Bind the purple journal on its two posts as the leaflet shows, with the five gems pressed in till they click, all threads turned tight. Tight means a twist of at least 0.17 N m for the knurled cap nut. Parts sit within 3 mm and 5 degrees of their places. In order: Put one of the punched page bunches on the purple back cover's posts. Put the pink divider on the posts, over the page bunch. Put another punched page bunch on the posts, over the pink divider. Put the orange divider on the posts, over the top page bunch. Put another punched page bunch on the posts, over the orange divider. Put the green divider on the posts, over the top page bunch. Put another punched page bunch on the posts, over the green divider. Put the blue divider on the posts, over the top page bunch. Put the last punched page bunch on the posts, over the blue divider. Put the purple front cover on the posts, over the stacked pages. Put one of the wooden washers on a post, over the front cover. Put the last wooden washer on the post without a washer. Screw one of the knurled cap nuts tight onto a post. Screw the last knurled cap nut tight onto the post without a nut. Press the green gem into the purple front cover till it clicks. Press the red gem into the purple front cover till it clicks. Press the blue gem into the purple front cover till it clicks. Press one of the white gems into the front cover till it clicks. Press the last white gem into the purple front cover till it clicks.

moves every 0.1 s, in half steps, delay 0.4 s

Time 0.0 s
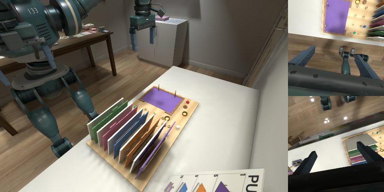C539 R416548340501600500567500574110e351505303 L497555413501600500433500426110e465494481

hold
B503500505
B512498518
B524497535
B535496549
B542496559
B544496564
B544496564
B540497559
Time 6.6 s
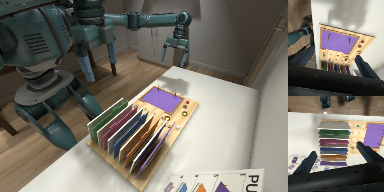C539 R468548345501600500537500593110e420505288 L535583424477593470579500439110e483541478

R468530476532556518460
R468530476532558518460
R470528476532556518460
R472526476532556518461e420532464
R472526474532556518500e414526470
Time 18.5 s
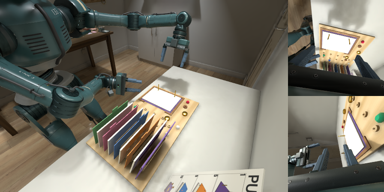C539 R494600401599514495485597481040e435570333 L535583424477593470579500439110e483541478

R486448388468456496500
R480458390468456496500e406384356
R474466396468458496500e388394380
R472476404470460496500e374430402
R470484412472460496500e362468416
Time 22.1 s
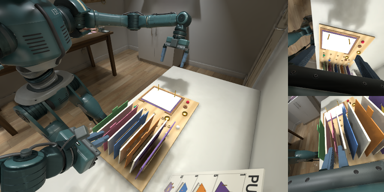C539 R466595319539556573578522441012e374541266 L535583424477593470579500439110e483541478

hold
hold
R500500500500500500488
hold
hold
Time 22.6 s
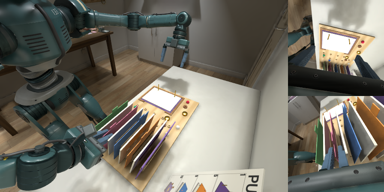C539 R468597322539556573578523441012e377542267 L535583424477593470579500439110e483541478

hold
hold
hold
hold
hold
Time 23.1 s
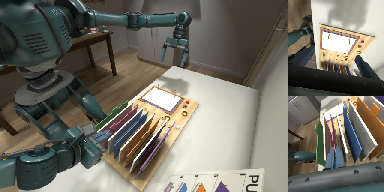C539 R468597322539556574578523441001e377542267 L534583424477593470579500439110e483541478

R502492500
R506480500
R512460502
R520446510
R540442536
R560448564
R570454578
R574456580
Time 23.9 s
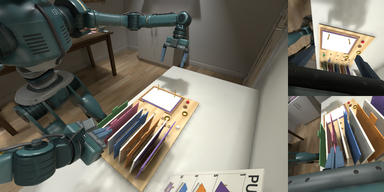C539 R470591322539556573578523441001e377540266 L535583424477593470579500439110e483541478

R574456580e594476530
R572456582
R570460586504506500500
R564468584508516500500
R542486572516530502500
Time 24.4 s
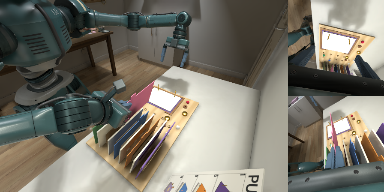C539 R487577341539556573578523441001e395537270 L535583424477593470579500439110e483541478

R518504558524540504500
R502512542524538502500
R498510532520532502500
R498510528520530504500e544378564
R502510524520534504500e546406576
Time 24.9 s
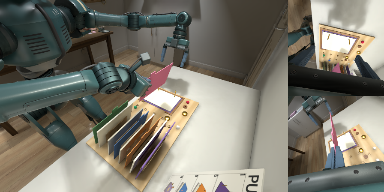C539 R503570363550550571567530432001e415530279 L535583424477593470579500439110e483541478

R504516524522540502500e546448572
R502516532524544502500e546492562
R500520542528550504500e546536544
R500524548532554506500e550568544
R498526548532556506500e552576556
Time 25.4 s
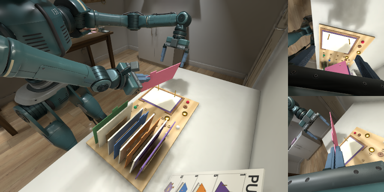C539 R503572373570537561543547423001e425506293 L535583424477593470579500439110e483541478

R496526550532556504500e550582570
R494524548534556502500e544586584
R494526548534556502500e534590588
R496534544536550500500e520594582
R496546540538540496500e508590576
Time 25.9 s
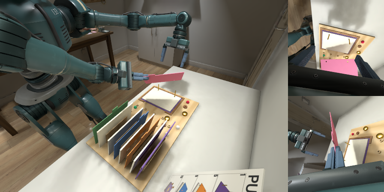C539 R502578385591528530502570429001e438516308 L535583424477593470579500439110e483541478

R500556532536526488500e494592556
R502566526534514482500e478608532
R504568518532506480500e464614516
R504564514528502478500e462596514
R504550508522500482500e470564512
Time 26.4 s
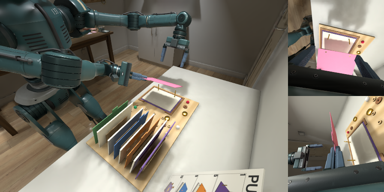C539 R501589397597524496477590463001e446540330 L535583424477593470579500439110e483541478

R502532506514498490500e480540508
R500514502506498496500e490520502
hold
hold
R500502500
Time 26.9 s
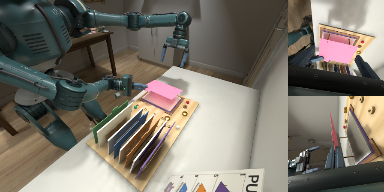C539 R502605401599508494491599489001e438566337 L535583424477593470579500439110e483541478

R500504500500500498500
R500506500
R500508500502498498500e490514498
R500510500e486520496
R500510500e488518498
R500510500
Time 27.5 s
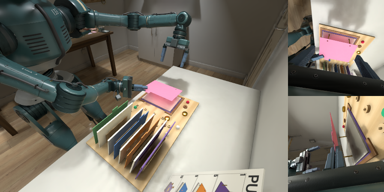C539 R502607401600507495493599490001e436569338 L535583424477593470579500439110e483541478

R500512498498500502500
R500516500494500504500
R500518502492500506500
R500516504492500506500
R502514502492500506500
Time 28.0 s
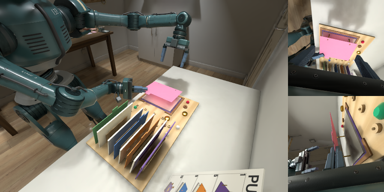C539 R502609401600506496493599491001e434573337 L535583424477593470579500439110e483541478

R502512500494500504500
R500508502496500502500
R500502502498500502500
R500500500
hold
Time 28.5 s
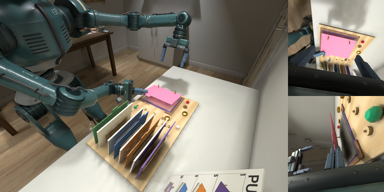C539 R503614401599511495488598484001e433573339 L535583424477593470579500439110e483541478

hold
R500500500500500500534
hold
hold
hold
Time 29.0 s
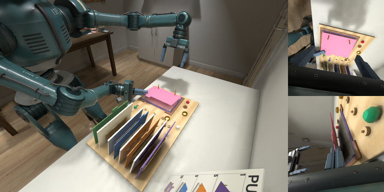C539 R503615402599513495487598483001e433573339 L535583424477593470579500439110e483541478

hold
hold
hold
R494500500
R488500500
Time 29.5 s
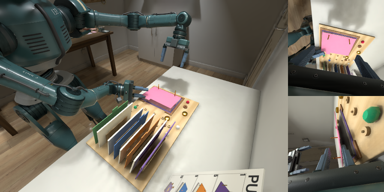C539 R503615402599513495487598482035e433573339 L535583424477593470579500439110e483541478

R478500500
R468498502
R464492502
R468478500498500500500
R484438498496500504500e520468478
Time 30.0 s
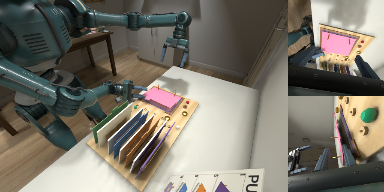C539 R501615402599513495487598482035e433574339 L535583424477593470579500439110e483541478

R500398494492500506500e534444470
R504382482488494506500e532432454
R502386466484488504500e526424434
R496400438476478500500e512410402
R490422414470468498500e488400368
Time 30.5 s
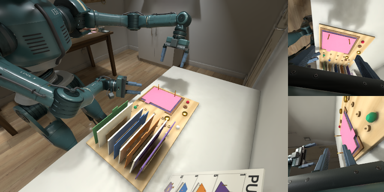C539 R494605402599514495485597480035e434572335 L535583424477593470579500439110e483541478

R486438398468460496500e460386352
R480450390468456496500e428382352
R474460392468456496500e400390360
R470468400468456496500e380406384
R468478410470458496500e366442402
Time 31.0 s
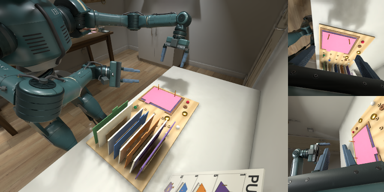C539 R492578386598516512490590457035e438549312 L535583424477593470579500439110e483541478

R464488416472460496500e358478420
R460494422472462496500
R458498430474464496500
R462502442478470498500
R466508450480474498500
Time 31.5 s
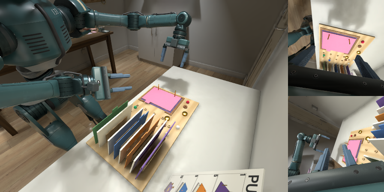C539 R484568358587521545517572433035e410523276 L535583424477593470579500439110e483541478

R466510450480474498500e414562494
R460512440476470498500
R452516432474464496500
R446528422472460496500
R444542418470458496500
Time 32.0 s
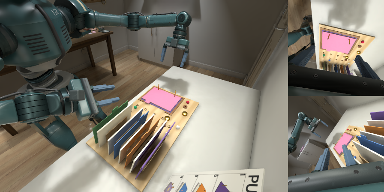C539 R474569341572531562540554426035e378528266 L535583424477593470579500439110e483542478

R450552424472460496500
R458554436476466496500
R472542456482476498500
R484526474490486498500
R494512488496494500500
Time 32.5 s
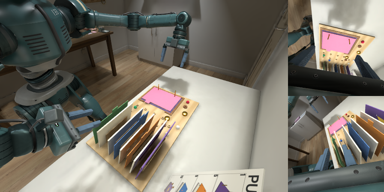C539 R459577319549548573566533433035e360534266 L534583424477593470579500439110e483542478

hold
hold
hold
R500500502
hold
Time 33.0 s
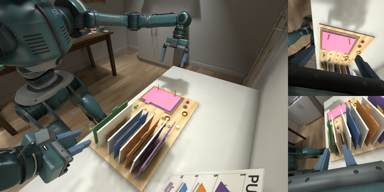C539 R454585310539555574577525441035e360535266 L535583424477593470579500439110e483542478

R500500502
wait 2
R502504504498500498478
R504508510
R508514518
R512518524500500498500
R516522528
R516524532
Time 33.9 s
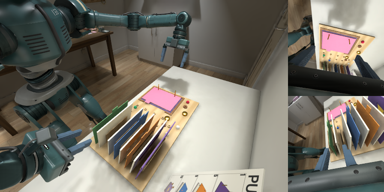C539 R454586311539556573577524441033e360535266 L535583424477593470579500439110e483542478

R516524532
R516524530498500500500
R514524528
R514520526
R510514520e518500500
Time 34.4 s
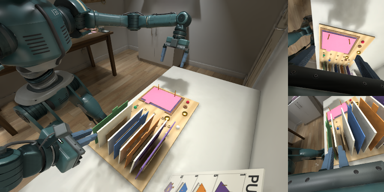C539 R457591318540555573577523441013e365538266 L535583424477593470579500439110e483542478

R506508512
R504504506
hold
hold
hold
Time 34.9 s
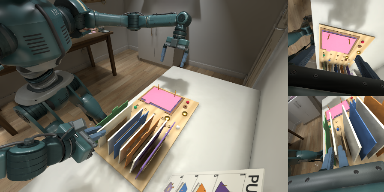C539 R461597325539556573577523441013e371540266 L535583424477593470579500439110e483541478

hold
hold
R500500498
hold
hold
hold
R500500500500500500487
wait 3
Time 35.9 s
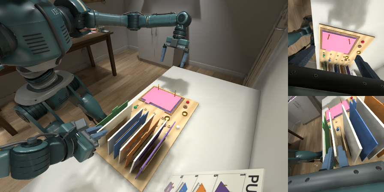C539 R462597326540556573577522441013e372540266 L535583424477593470579500439110e483541478

hold
hold
R502490498
R506478500
R512458504500500498500
R522442512
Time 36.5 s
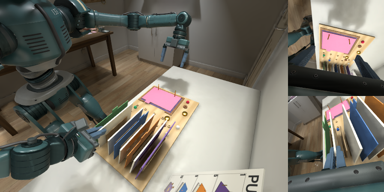C539 R462597326539556573578523441004e372540266 L535583424477593470579500439110e483541478

R542442538
R562448566
R574452580
R576454582e598482520
R576454582e600474528
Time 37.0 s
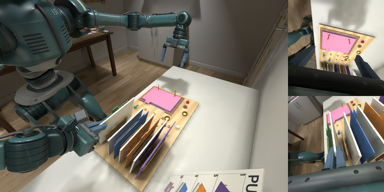C539 R464589327539556573578522441004e373538266 L535583424477593470579500439110e483541478

R574454584502502500500
R572462586506510500500
R564472584512520500500
R542490566518532502500
R518506546522538502500
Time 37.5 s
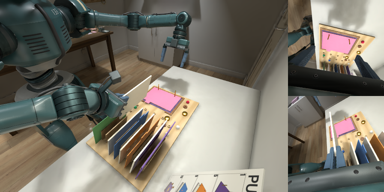C539 R484575348539556573578522441004e398534270 L535583424477593470579500439110e483541478

R504510532522532502500
R498508524518524504500e544368568
R502508516516524504500e542392580
R508510514516530502500e540432576
R508512524520536502500e540476560
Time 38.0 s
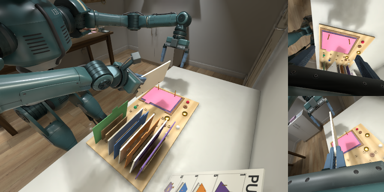C539 R498570368554547569563531429004e416523280 L535583424477593470579500439110e483541478

R508516532524542504500e544512550
R508520540530550504500e548548538
R506524546534554504500e548584526
R504526546536556504500e546612526
R504526544536558504500e546612550
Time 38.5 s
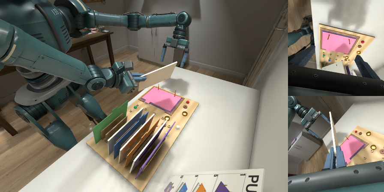C539 R499572375571537560542547422004e427499299 L535583424477593470579500439110e483541478

R504526544534558504500
R502526544534554504500
R500534542538548500500
R500544538538542496500
R504556532538528488500e496586564
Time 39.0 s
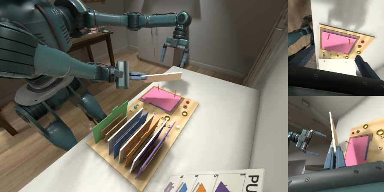C539 R500579387593526527500572431004e441522311 L535583424477593470579500439110e483541478

R506566526536516482500e486582548
R506570518534506480500e472592528
R504566514530502480500e462594514
R502550508520500484500e466574510
R502530506512498488500e476544506
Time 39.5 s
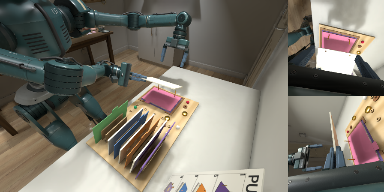C539 R501591398597522495478591466004e445548332 L535583424477593470579500439110e483541478

R502514502
hold
R500500500500500500500
hold
hold
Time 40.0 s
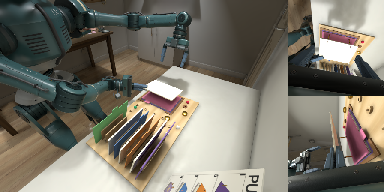C539 R502606401600508495492599490004e437568337 L535583424477593470579500439110e483541478

hold
R500502502
R500506502
R498508502
R498508500
R500508500
R500512500
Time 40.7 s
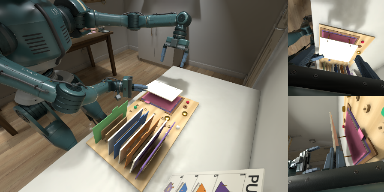C539 R502607401600507495492599490004e436569337 L535583424477593470579500439110e483541478

R500516500498500502500e490514500
R500518500494500504500e488518498
R500518500494500504500e490516500
R500514502496500502500e494510502
R500508500e496504502
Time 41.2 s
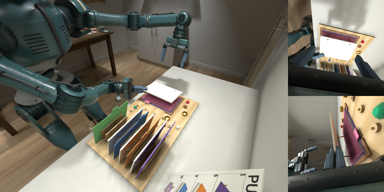C539 R502610402600507495492599490004e435571338 L535583424477593470579500439110e483541478

hold
R500500500
hold
hold
R500500500500500500530
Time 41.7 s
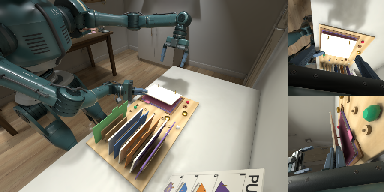C539 R502613402599510495489598486004e433574339 L535583424477593470579500439110e483541478

hold
hold
R500500500
hold
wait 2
R494500500
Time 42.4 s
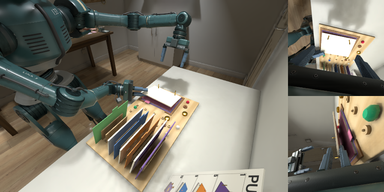C539 R502614402599510495489598486024e433574339 L535583424477593470579500439110e483541478

R488500502
R478500502
R468498502
R464492500498500502500
R466480500
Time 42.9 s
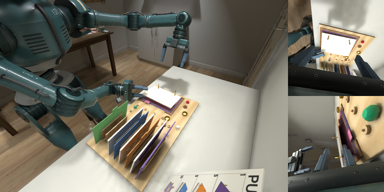C539 R502614402599510495489598486034e433574339 L535583424477593470579500439110e483541478

R484440498494500504500
R502400492488498508500e532446468
R510384478484494508500e536428452
R508390464480488506500e528420436
R506408436476480502500e512412402
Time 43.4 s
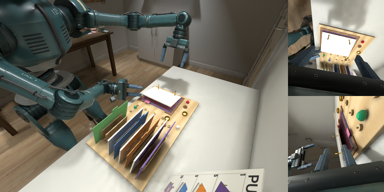C539 R494611402599511495488598485034e432575336 L535583424477593470579500439110e483541478

R504426410472470498500e490398370
R502444392470464498500
R500454388470462496500
R496462390472460496500
R496468394472460496500e392408388
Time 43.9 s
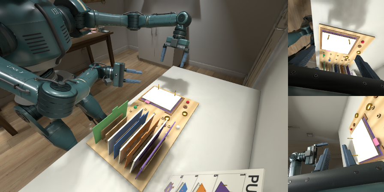C539 R495583393599516502485594468034e439555319 L535583424477593470579500439110e483541478

R494474400474464496500
R492482408474466496500
R490490414476466496500
R488496420478468498500
R490502436480474498500
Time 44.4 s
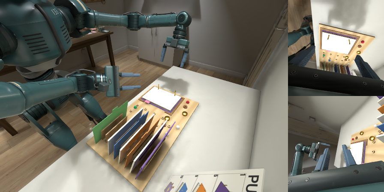C539 R494571363593517533506580440034e419528282 L534583424477593470579500439110e483542478

R492504452484478498500
R492506456486482500500
R490506444484480500500e446570496
R488506434480474498500
R486508420478468496500
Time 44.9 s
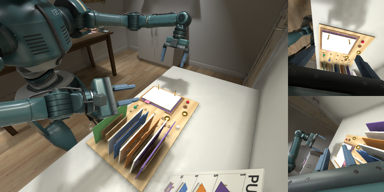C539 R491568340581525554528564428034e391527268 L534583424477593470579500439110e483542478

R484512406474464494500
R480522398472462494500
R476536398470460496500
R478548408472462496500
R480554416474466496500
